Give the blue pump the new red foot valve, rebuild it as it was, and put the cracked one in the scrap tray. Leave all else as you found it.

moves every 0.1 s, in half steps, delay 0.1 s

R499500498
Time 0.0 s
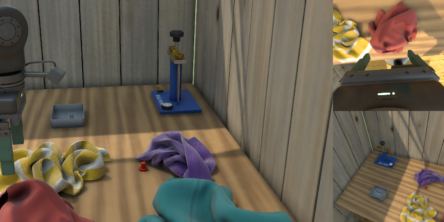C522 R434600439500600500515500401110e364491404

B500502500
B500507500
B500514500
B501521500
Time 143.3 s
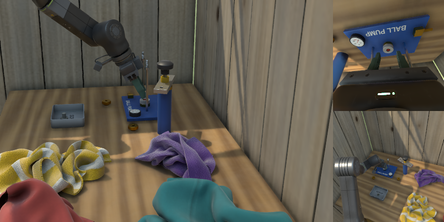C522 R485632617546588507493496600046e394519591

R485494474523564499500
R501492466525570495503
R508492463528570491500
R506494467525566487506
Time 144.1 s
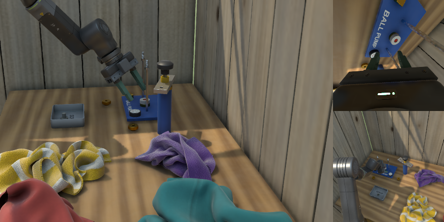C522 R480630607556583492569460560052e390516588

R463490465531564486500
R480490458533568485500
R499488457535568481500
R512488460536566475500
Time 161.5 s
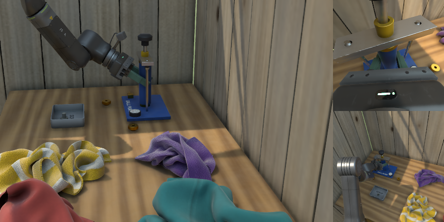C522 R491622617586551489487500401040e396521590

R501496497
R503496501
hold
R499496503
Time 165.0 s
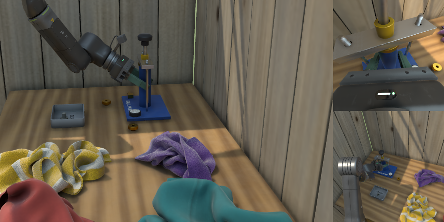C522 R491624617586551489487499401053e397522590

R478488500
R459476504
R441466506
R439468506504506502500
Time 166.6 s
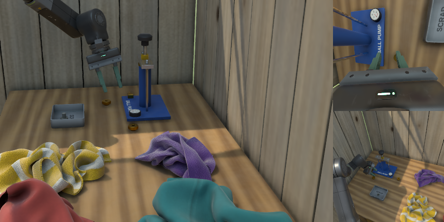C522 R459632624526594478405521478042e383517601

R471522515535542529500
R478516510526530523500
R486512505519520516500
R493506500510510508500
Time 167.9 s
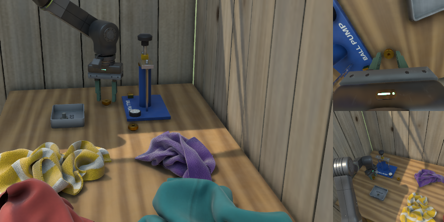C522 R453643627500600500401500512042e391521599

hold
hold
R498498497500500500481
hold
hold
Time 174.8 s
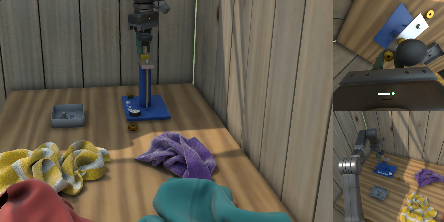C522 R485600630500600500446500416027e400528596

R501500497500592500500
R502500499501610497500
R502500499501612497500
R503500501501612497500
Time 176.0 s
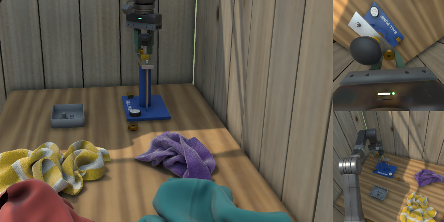C522 R485601631500600500409500542034e400528596

R498496497500390500500
R499496496500390500500
R501498497500390500500
R499498496500396500500
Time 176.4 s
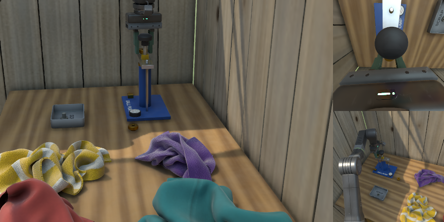C522 R485601630500600500408500462034e400528596

R497498499500406500490
R497498499500436500500
R499498498500476500500
R498498497500536500500
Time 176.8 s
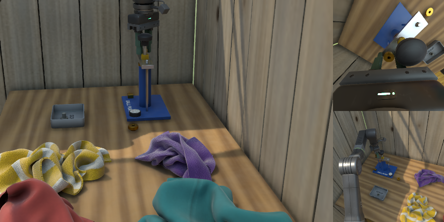C522 R485601630500600500443500418034e400528596

R498498497502586499500
R499498498502606499500
R499498498500610500500
R499498498500610500500
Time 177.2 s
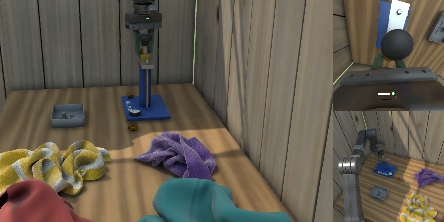C522 R485601630500600500406500466030e400527596

R502498499501608497500
R503498498501604497500
R503498498502594499506
R503498498502564499500
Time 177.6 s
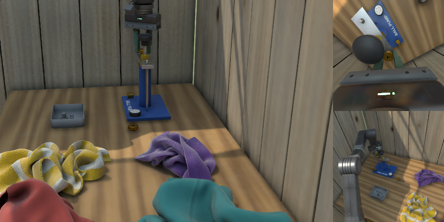C522 R484601630499600500410500543027e400527596

hold
R503498498499466498500
R505498497501414497500
R499498498502392499500
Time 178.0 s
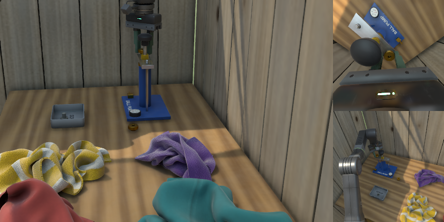C522 R485601630500600500410500543034e400528596

R499498496500388500500
R499498496500388500500
R499498496500390500500
R499498496502394499500
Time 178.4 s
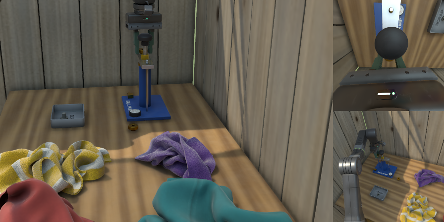C522 R485601630499600500407500462033e400528596

R499498498502406499490
R497498499500438500500
R497498499500468500500
R499498498500488500500
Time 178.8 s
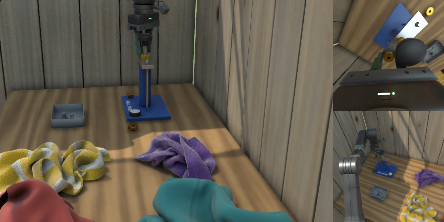C522 R485601630500600500443500418033e400528596

hold
hold
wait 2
R499498498499546498500
R499498498499594498500
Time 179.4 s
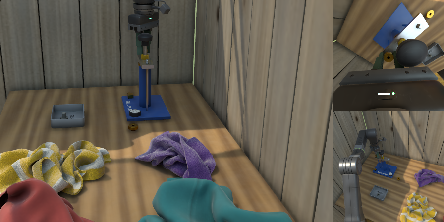C522 R485601630499600500446500416027e400528596

R500498500502610499500
R500498500502612499500
R501496502502614499500
R503496501501612497500
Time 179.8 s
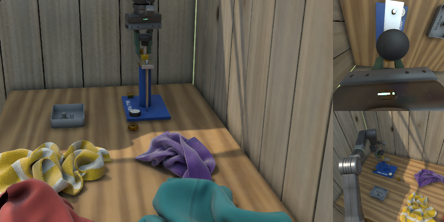C522 R484601630499600500403499475027e400528596

R503496501501606497500
R504496502501596497510
R506498501501566497507
hold
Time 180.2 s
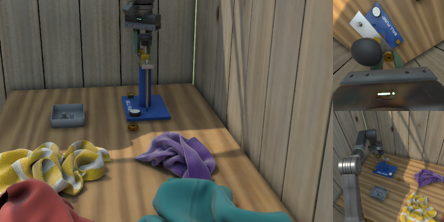C522 R484601630499600500413499549027e400528596

R506498501501468497500
R502498499502418499500
R496496498502394499500
R498496497500390500500
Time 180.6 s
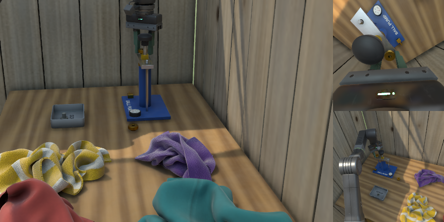C522 R485601630500600500406500533037e400528596

R499498498500390500500
R499500498500390500500
R498498497500396500500
R498498497500408500490
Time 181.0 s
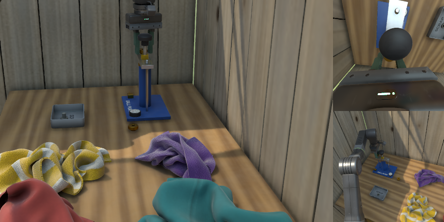C522 R485601630500600500412500452034e400528596

R499498498500438500500
hold
R499498498502534499500
R499498498502584499494
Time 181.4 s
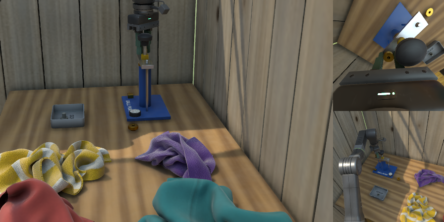C522 R485601630500600500443499418029e400528596

R500498500500608500500
R502498499500612500500
R502498499501612497500
R503498501501610497500
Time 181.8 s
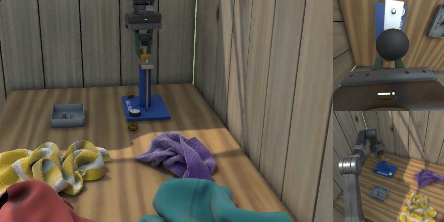C522 R484601630499600500403499475029e400528596

R503498501501606497500
R504498499501596497510
R506498501501564497505
hold
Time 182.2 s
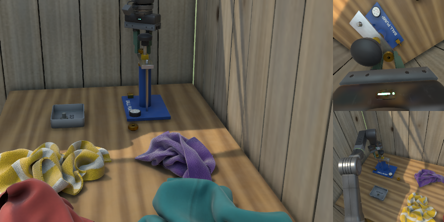C522 R484601630499600500416499555029e400528596

R504498499501468497500
R498498497500416500500
R497496495500394500500
R498498497500390500500
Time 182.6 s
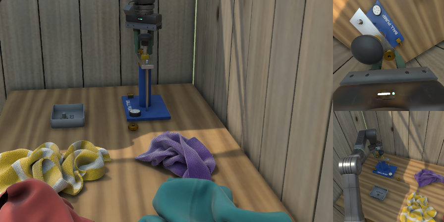C522 R485601630500600500406500533034e400528596

R499498498502390499500
R499498498500390500500
R499498496500394500500
R499498498500406500490
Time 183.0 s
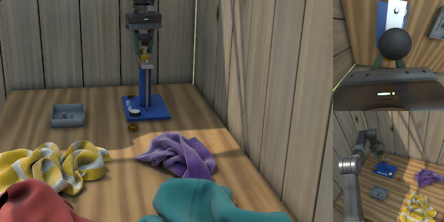C522 R485601630500600500412500453034e400528596

R498498497500438500500
R497498499500468500500
R499498498
hold
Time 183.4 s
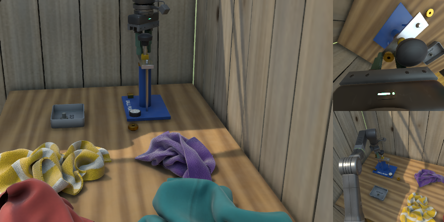C522 R485601630500600500445500416033e400528596

R499498498
hold
R499498498502500499495
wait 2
R499498498500546500500
R499498498500592500500
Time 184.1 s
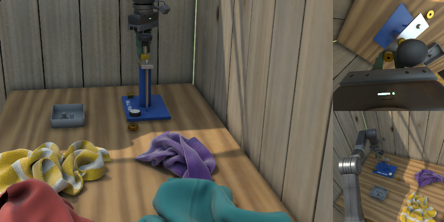C522 R485601630500600500442500418028e400528596

R498498501502610499500
R500498500502612499500
R501498502502612499500
R501498502501610497500
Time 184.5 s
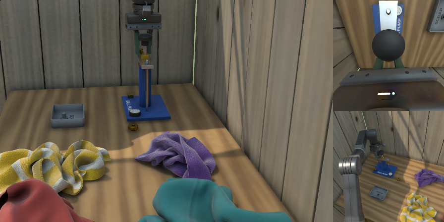C522 R484601629499600500401499486027e400528596

R504498502501604497500
R504498502501594497510
R506498501501564497507
hold
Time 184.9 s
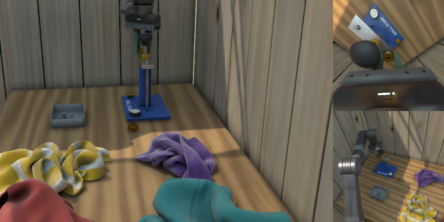C522 R484601630499600500416500555027e400527596

R506498501501468497500
R503498501502416499500
R499498498502394499500
R499498496500390500500
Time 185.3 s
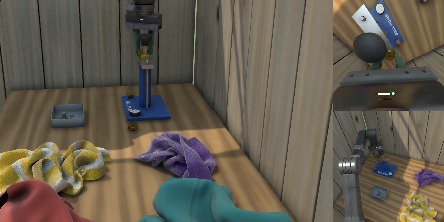C522 R485601631500600500401500513035e400528596

R499498496500390500500
R499498496502390499500
R499498496502394499500
R498498497500406500490
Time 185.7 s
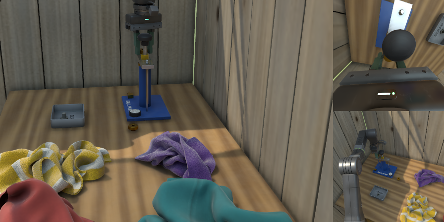C522 R485601630500600500417500444034e400528596

R497498499499438498500
hold
R499496498500534500500
R499496498500584500500
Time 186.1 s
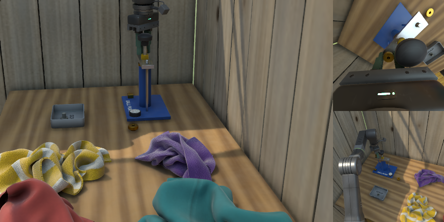C522 R485601630500600500440500420028e400527596

R500496500500608500500
R498496501502612499495
R501496502502612499500
R502496503502612499500
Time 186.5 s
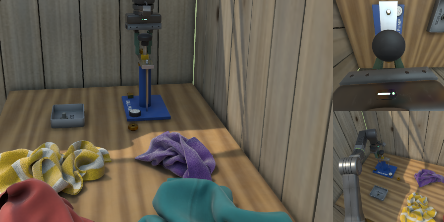C522 R484601629499600499401499485027e400528596

R502496503501606497500
R504496502501596497510
R505498504501566497507
R507498503501526497500
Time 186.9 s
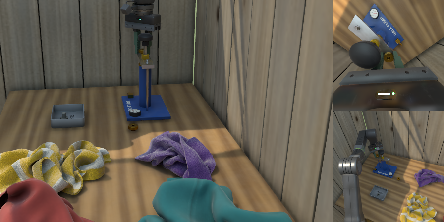C522 R484601630499600499416499555027e400528596

R504498502502466496500
R500500500501416497500
R498498497502396499500
R499496496500392500500
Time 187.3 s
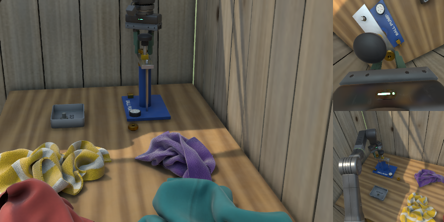C522 R485601630500600500403500523034e400528596

R499496496500390500500
R499498498500390500500
R499498498500394500500
R499498498500406500490
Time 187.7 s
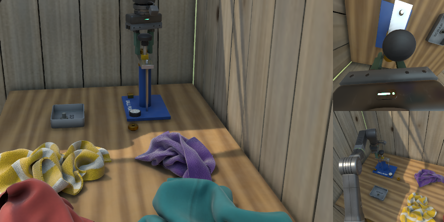C522 R485601630500600500417500444034e400528596

R498498497502438499500
R498498497500468500500
R498496497500488500500
R499498498
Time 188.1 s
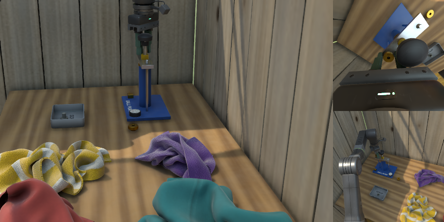C522 R485601630500600500446500416029e400528596

hold
hold
R499498498500500500494
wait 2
R499498498500546500500
R499498498500592500500
R500498500502610499500
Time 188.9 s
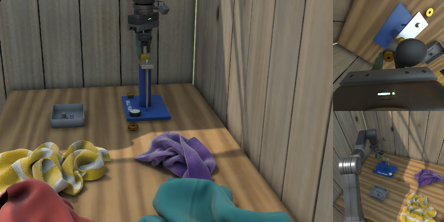C522 R485601630500600500435500424029e400528596

R500498500502612499500
R501498502502612499500
R501498502502612499500
R504498502502606499500
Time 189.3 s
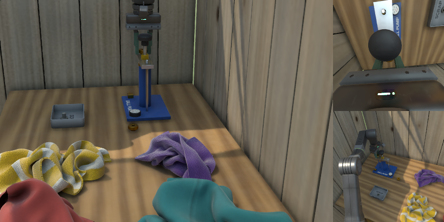C522 R484601630500600500400500496029e400527596

R504498502499594498510
R506498501501566497505
R506498501501526497500
R506498501502466499500
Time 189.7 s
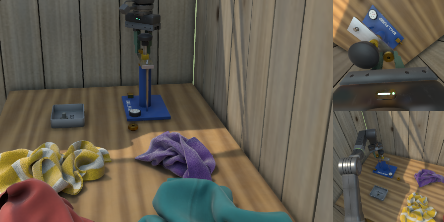C522 R484601630499600499418500558029e400528596

R500500500502416499500
R497498495502394499500
R498498494500390500500
R498498497500390500500
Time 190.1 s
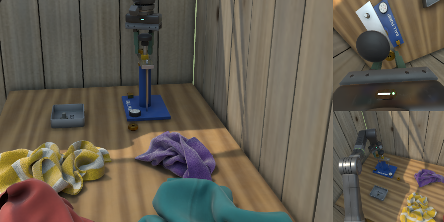C522 R485601630500600500401500513034e400528596

R499498498500390500500
R499498498500396500500
R499498498502406499490
R498498497502436499500
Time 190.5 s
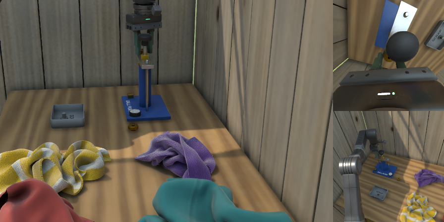C522 R485601630500600500423500437034e400528596

R498498497500476500500
R499498498500536500500
R499498498500586500500
R498498501500608500496
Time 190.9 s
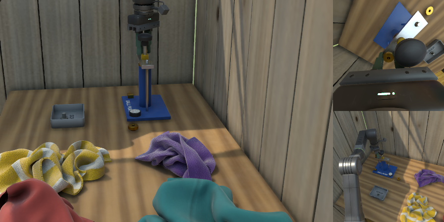C522 R485601630500600500428500431027e400528596

R498498501500612500500
R501498502500612500500
R502498503501610497500
R504498502501606497500
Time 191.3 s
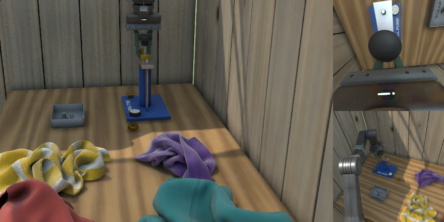C522 R484601629499600500400499496027e400528596

R504498502501596497510
R505498504501566497507
hold
R506498501501468497500
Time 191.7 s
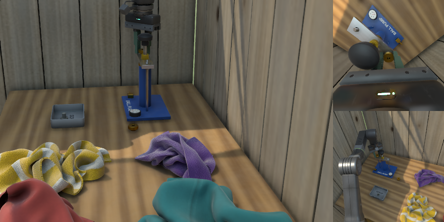C522 R484601630499600499418499557027e400528596

R506498501503416498500
R500500500502394499500
R499498496501392497500
R499498496500390500500
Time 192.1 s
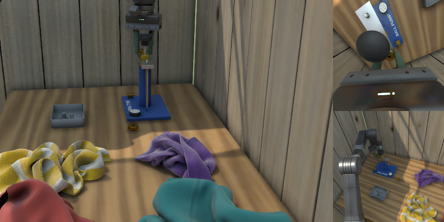C522 R485601631500600500401500512035e400528596

R499496496500390500500
R498498497500396500500
R498498497500406500490
R499498498500436500500
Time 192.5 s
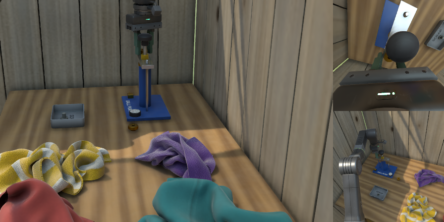C522 R485601630500600500423500437034e400528596

R499498498500468500500
hold
R499498498502498499500
hold
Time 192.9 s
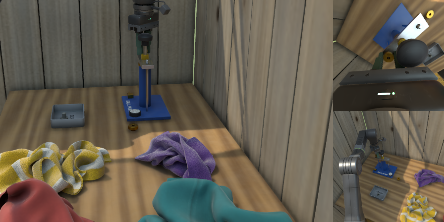C522 R485601630500600500446499416029e400528596

R499498498500500500494
hold
hold
R497498499502546499500
R497498499502592499500
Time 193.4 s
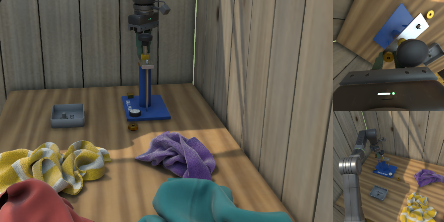C522 R485601630500600500443500418029e400528596

R498498501500610500500
R500498500500612500500
R501498502502612499500
R501498502501610497500
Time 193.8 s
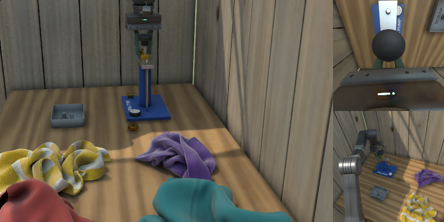C522 R484601630499600500401499486029e400528596

R504498502501604497500
R504498502501594497510
R506498501501564497505
hold
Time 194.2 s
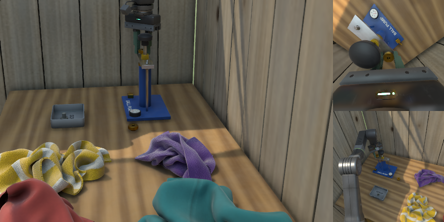C522 R484601630499600499417499555029e400528596

R506498501502466496500
R506498501502416496500
R499498498502394499500
R498496497500390500500
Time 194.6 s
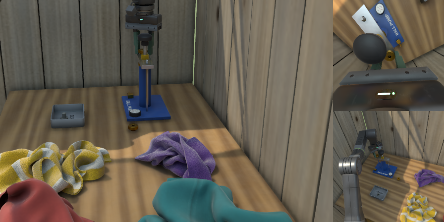C522 R485601630500600500401500513034e400528596

R498496497500388500500
R499498498500390500500
R499498496500396500500
R498498497500406500490
